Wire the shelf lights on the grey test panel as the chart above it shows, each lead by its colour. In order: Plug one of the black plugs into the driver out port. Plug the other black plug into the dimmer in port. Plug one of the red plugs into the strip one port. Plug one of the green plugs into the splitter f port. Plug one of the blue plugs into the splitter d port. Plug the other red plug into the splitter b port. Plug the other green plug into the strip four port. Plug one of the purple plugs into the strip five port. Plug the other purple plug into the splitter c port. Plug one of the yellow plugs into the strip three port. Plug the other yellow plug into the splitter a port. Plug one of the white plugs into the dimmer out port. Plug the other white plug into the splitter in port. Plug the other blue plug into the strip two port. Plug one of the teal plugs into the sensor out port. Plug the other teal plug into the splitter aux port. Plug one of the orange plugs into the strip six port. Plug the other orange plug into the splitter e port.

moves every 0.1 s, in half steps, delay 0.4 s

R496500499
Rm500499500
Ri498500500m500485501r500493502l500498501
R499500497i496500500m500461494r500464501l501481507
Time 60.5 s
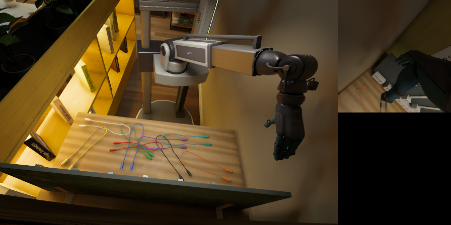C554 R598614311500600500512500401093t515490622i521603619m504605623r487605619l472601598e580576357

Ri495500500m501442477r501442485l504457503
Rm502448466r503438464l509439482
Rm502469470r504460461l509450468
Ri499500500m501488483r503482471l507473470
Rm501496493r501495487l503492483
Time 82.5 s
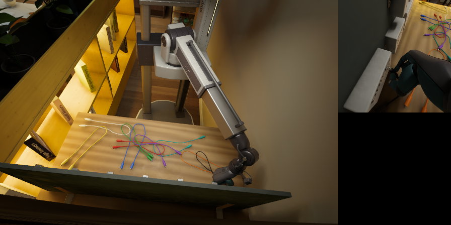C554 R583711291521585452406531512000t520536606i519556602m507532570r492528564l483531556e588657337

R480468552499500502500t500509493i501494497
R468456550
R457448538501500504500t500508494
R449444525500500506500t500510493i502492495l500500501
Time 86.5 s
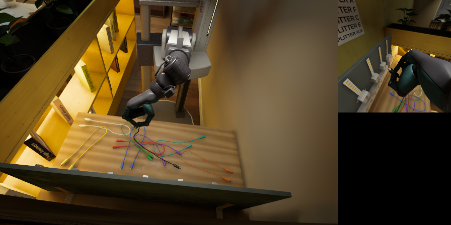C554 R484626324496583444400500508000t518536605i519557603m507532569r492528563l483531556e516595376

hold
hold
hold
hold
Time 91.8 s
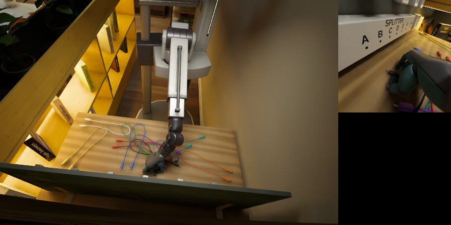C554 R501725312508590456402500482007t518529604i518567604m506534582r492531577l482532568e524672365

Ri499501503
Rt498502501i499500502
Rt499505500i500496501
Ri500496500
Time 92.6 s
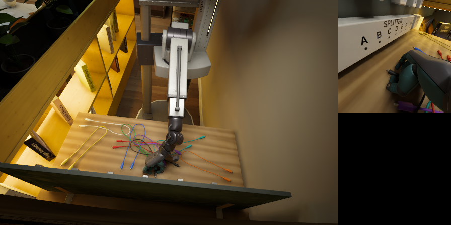C554 R501725312508588454402500482006t518530604i518566605m506536587r491532578l482532570e524672366

Rt499503501i501496500
Rt499502499i500497499
Rt500509496i502492495m500499497r500499496l501499498
Rt501515492i503486491m500498496l502499496
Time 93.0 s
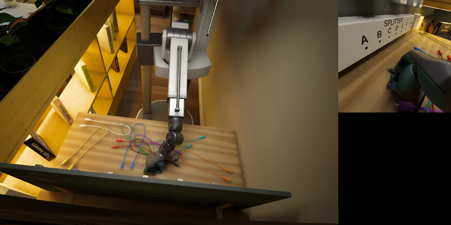C554 R502725312508588454402500482000t519533603i519560604m506536587r491532578l482532570e524673366

Rt501516493i503486491m500498496r500499496
R498504499i503486491m500498496r500499496l502500496
R499498504t500515492m500498496r500499496l502499496
R499490508i503486491m500499496r500499496
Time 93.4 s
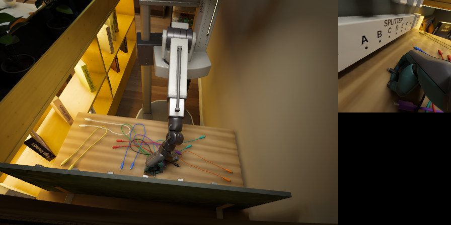C554 R502725312509588454402500482000t519535603i519558603m506536586r491531578l482532570e524673366

R502472520t501514492i503487492m500499496r500499496l501499496
R504454531500502500500t501509495i502491495m500499496r500499496l500499496
R511438537502504501500t500507496i501492496m500499496r500499496l500500497
R521430539504504501500i502491495m500499496r500499496l500500498
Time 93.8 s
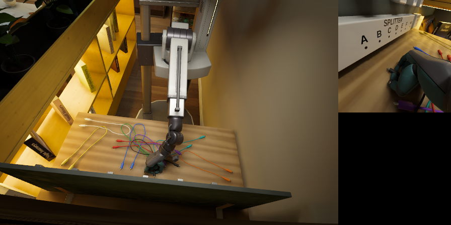C554 R502725312509588454402500482000t519536603i519557603m506533581r492530573l483531564e524672366

R536432531506508502500t501510495i502489494m500499496r500499496
R552440522508514501500t501511493i502488492m500500496r500500496l500501499
R565454520508516501500t502513492i503486491l500501499
R572466524508516501500t502515491i502485490m500501498r500500497
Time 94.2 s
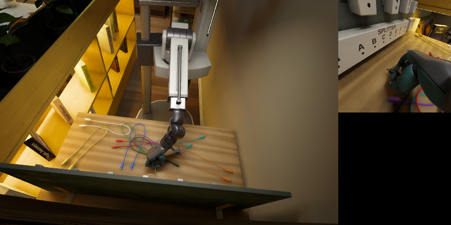C554 R503715319508589454401500484000t518536604i519558604m507532576r492529569l483530559e525664373

R578478533508518501500t502516490i500485489m500501498r500500497
R580486538508516501500t503516490
R580492538507514498500
R584494533505512497500l501500500
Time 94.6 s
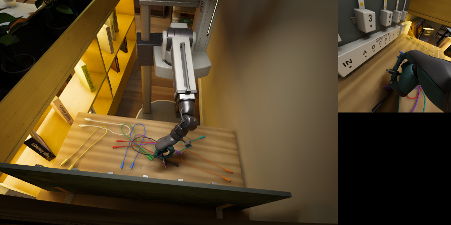C554 R514702325503591458400500493000t517537604i522558604m507532572r492528566l483531557e536652376

R588494519
R590492503498502499500
R592492489496500499500
R592494478497500497500
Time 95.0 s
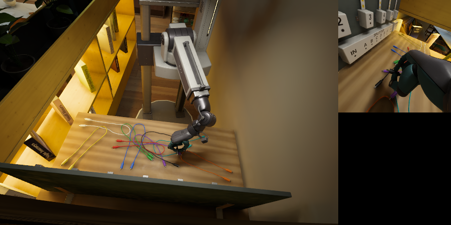C554 R531698334498593463400500505000t517537604i520557604m507533570r492528564l483531557e552648378

R586500464498500493500
R581508449498498489500
R568522436495498484500
R556534428492500478500
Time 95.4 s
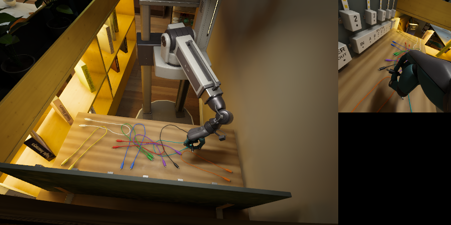C554 R550696336497592462400500508000t517537604i520557604m507533570r492528564l483531556e569647378

R549538424491500476500
R547540423493500477500
R544540426493500477500
R538538431494500479500
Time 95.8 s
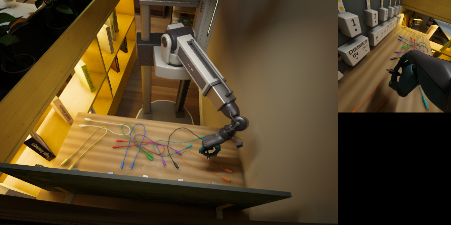C554 R568698326503591459401507507000t517537604i520557604m507533570r492528564l483531556e582647369

R525528439496500486500
R512520447496500492500
R500512462
R497506478499500497500t502514491i502486491
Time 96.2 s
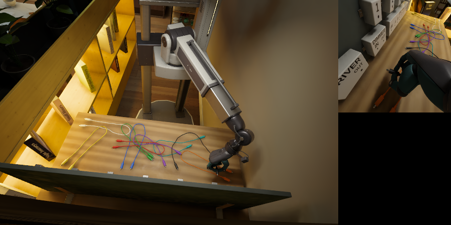C554 R580706309518587454403524507000t517537604i520557604m507533570r492528564l483531556e586653355

Rt502509494i502490494
R497500497t502507496i501492496
hold
hold
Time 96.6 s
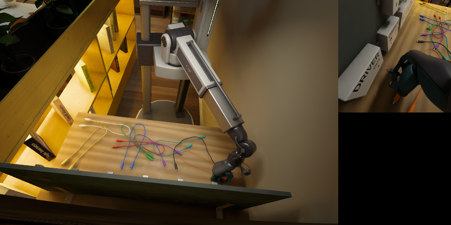C554 R584711298524585452405530507000t517537604i520557604m507533570r492528564l483531556e588657345

hold
hold
hold
R498498499
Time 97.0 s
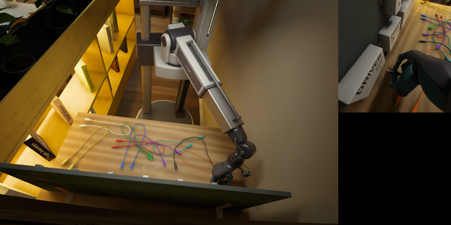C554 R584711297524584452405531507000t517536605i521558604m507533570r492528564l483531556e587657344

hold
hold
R498500499
hold
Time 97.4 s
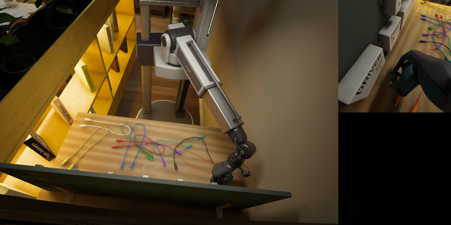C554 R584711297524584452405531507000t517536605i520558604m507533570r492528564l483531556e587657344

hold
hold
hold
hold
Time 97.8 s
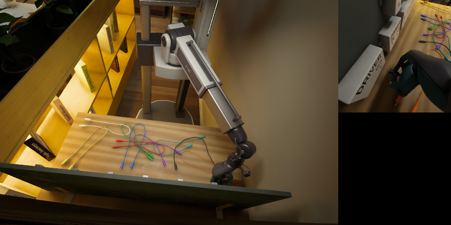C554 R584711297524584452405531507000t517536605i520558604m507533570r492528564l483531556e587657344

R496502492502500501500t501509494i501490494
R496502486t502511494i502489493
R498502482503500499500
R497500484
R494500485
R496500486
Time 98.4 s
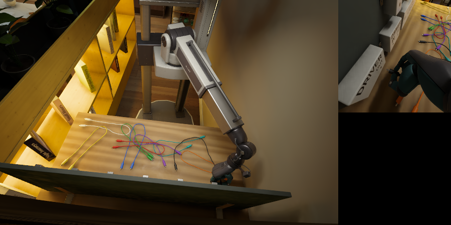C554 R584711296524585453405531507000t517536604i519558604m507533570r492528564l483531556e587657344

R498500487
R498500489
hold
Rt503513492i503487492
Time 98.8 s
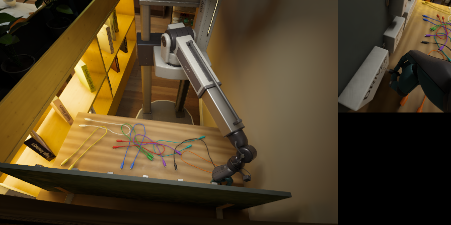C554 R583711293524585453405531507000t517536605i519558604m507533570r492528564l483531556e587657340

Rt503515490i503486490
Rt503517488i504484488
R497500495t504522484i505481484
R498500493t505526479i506477479
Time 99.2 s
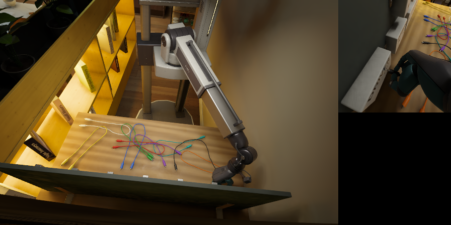C554 R583711292524585453405531507000t517536604i519557604m507533570r492528564l483531556e587657338

R499502489t506527479
R498502487t506527478
R499502485
R499502483
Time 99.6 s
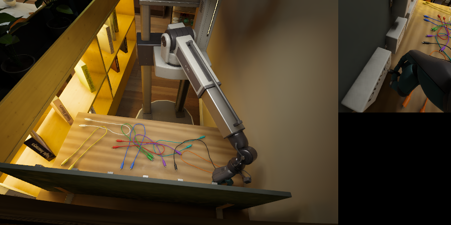C554 R583711291524585453405531507000t516537604i519556602m507533570r492528564l483531556e587657338

R499502483500500500500
R500502481
R500502481
hold
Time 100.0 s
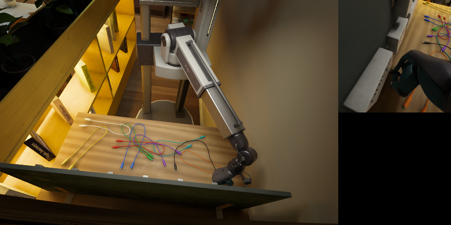C554 R583711290524585453405531507000t515537604i519557603m507533570r492528564l483531556e587657337

hold
R499504489
R501504496
R500504500
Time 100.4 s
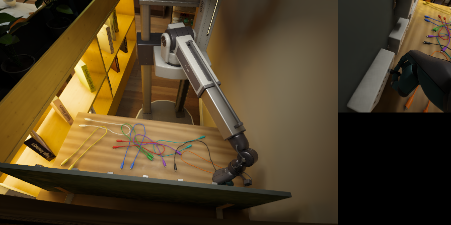C554 R583711289524585453405531508000t514538604i519557603m507533570r492528564l483531556e587657336

R499502502
hold
hold
Rt505525481i505478482l500500501
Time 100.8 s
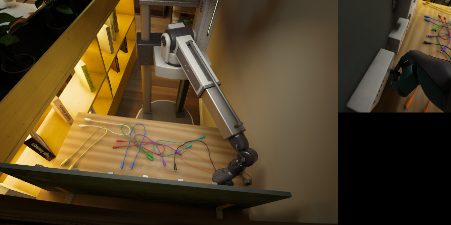C554 R583711290524585453405531508000t515537604i519556603m507533570r492528564l483531556e587657336

Rt504519486i503484488m500500503r499501502l500500502
Rt502505496i500498498m500501506r499501505l500501509
Rt501493500i498509502m500503514r499502511l499501512
Rt501490501i498511503m500503510r500501507l500501508
Rt501490502i498511503m500502509
Rt501495499i499505501m500501505r500501503l500501502
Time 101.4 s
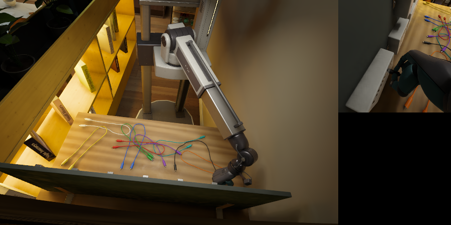C554 R583711290524585453405531507000t516537605i520556603m507533570r492528564l483531557e587657336

Rt501500499i500501500l500501502
R497498501r500501503l500501502
R494492504i500499500m499501501l500500503
R490484509i500499500l500500503
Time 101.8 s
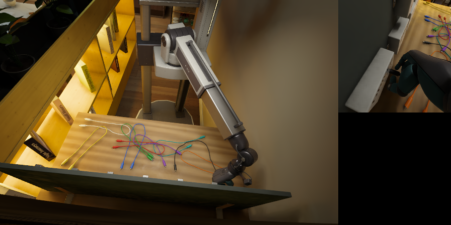C554 R583711290524585453405531507007t517529606i518567605m507535583r492530574l482531566e587657337

R478472522501500503500
R461462533500498506500
R440462545501496509500
R423468554500494513500
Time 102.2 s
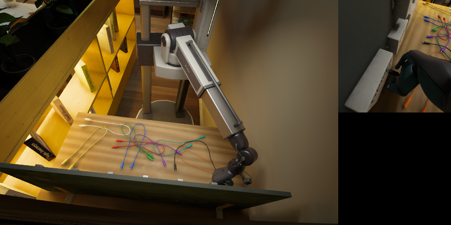C554 R582710291524585453405531507008t518528605i518568605m506536586r492531577l482532569e587656337

R413476557499494515500
R411482557501494515500
R411488557501494517500
R409494556501494517500
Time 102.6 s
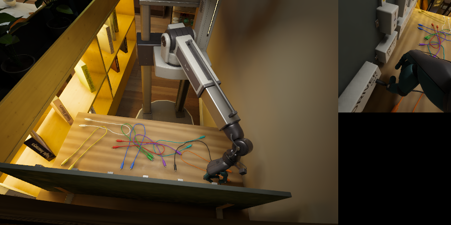C554 R572703299521586454404526505008t518529605i518567605m506536586r492531578l482532570e581650345

R411502557501494515500
R413512557501496515500
R420526555503496516500
R430534546502496513500
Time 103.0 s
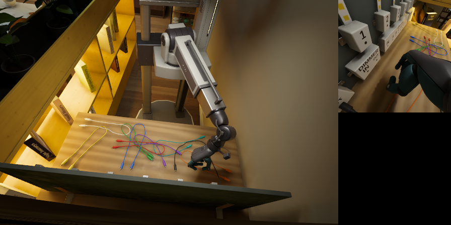C554 R553699312513588455401514500008t518529605i518567605m506536586r492531578l482532570e567648359

R449540531499496508500
R469542517496496505500
R484532505495498503500
R494520500
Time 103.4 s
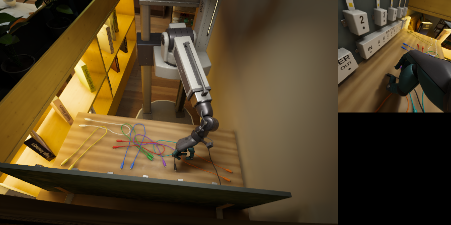C554 R534703325505590456400504496008t518529605i518567605m506536586r492531578l482532570e554652373

R499510497
R499504497500500500500
hold
hold
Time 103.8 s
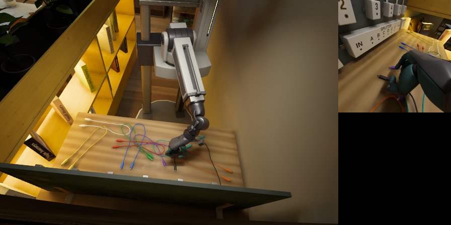C554 R528710329503589454400500493008t518529605i518567605m506536586r492531578l482532570e548659380

R501516485
R503534472500498500500
R503544467
R502544469500498500500
R502538475
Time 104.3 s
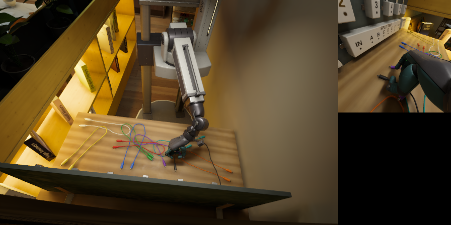C554 R528711328503588453400500493008t518529605i518567605m506536586r492531578l482532570e548660380

R499532483
R499524491
R499516496
R501510498
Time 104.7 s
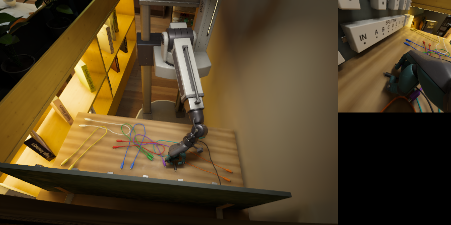C554 R529720322504588453400500492008t518529605i518567605m506536586r492531578l482532570e549668373

Rt499500500
Rt499500500
hold
Rt499500500
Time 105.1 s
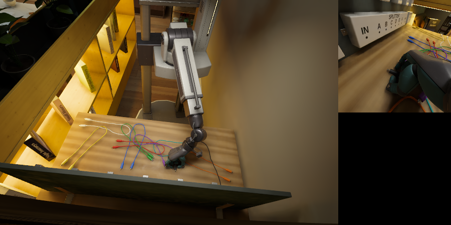C554 R529725320504588453400500492008t518529604i518567605m506536586r492531578l482532570e549672371

hold
Rt499502500i499499501
Rt499505500i500496500
hold
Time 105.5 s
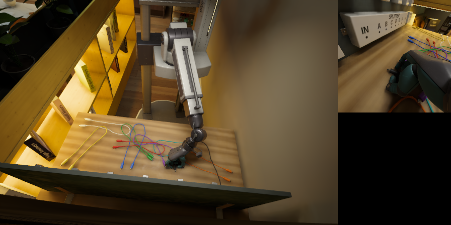C554 R529725320504588453400500492008t518529604i518567604m506536587r492531578l482532570e549672371

hold
Ri500496501
hold
Rt499502501i500496501
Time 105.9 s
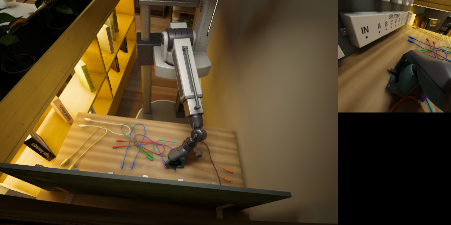C554 R529725320504588453400500492006t518530604i518566604m506536587r492531578l482532570e549672371

Rt499503501i500496500
Ri500496500
Rt499501499i500498499
Rt500508496i502492495m501499497r500499497l501500498
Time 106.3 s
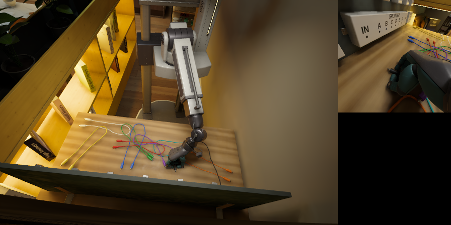C554 R529725320504588453400500492001t518533603i519562604m506536587r492531578l482532570e549672371

Rt501514493i503487491m501498496r500499496l502499496
R498504499t501516492i503485490m500498496r500499496
R496496499i503486491m500498496r500499496l502499496
R497486497i503486491m500498496r500499496l501499496
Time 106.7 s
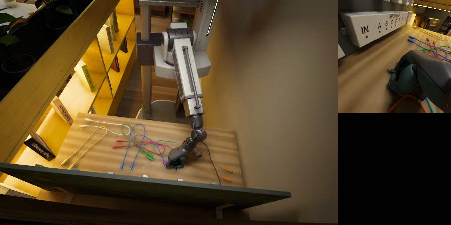C554 R529725320504588453400500492000t519534604i519559604m506536587r492531578l482532570e549672371

R499466497t501514492i503488492m500499496r500499496l501499496
R500446500t500509495i501492496m500499496r500499496l501499496
R500428500t500507496i501493497m500499496r500499496l501500496
R499418497500502500500t500508495m500499496r500499496
